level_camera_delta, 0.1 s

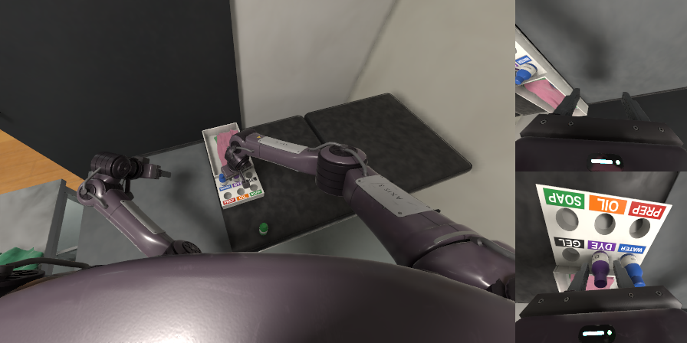R -96 705 413, -13 97 22, -86 0 -52, 45. L -383 606 361, 4 91 42, -100 0 10, 78. Base. Camera 779, 0 85 52, 100 0 0

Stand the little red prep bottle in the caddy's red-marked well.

R500497500 L500500500 B500500500
